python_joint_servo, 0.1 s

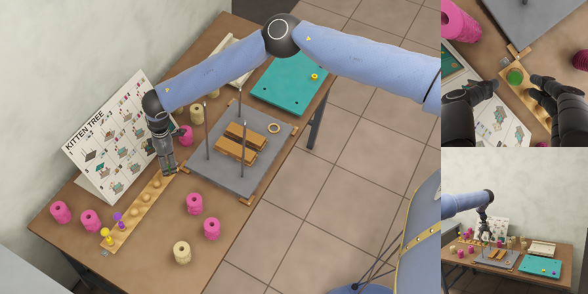R joints 87 16 -124 57 -58 16 7, 961 -177 78, 0 1 -100, -64 77 1, 59, tips 0 -41 176, 15 40 178, -15 40 178. Torso joints 788. Base. Camera 425 588 1501, 22 -52 -83, -93 -37 -1
arm.servo_j([1.517, 0.272, -2.166, 0.990, -1.009, 0.274, 0.117])
arm.gripper.move(0.059)
arm.move_thumb(0.000, -0.041, 0.176)
arm.move_index(0.015, 0.040, 0.178)
arm.move_middle(-0.015, 0.040, 0.178)
torso.move(0.788)
base.move(0.000, 0.000, 0.000)

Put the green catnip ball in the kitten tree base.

arm.servo_j([1.499, 0.259, -2.182, 0.962, -0.989, 0.284, 0.106])
arm.move_thumb(0.000, -0.042, 0.176)
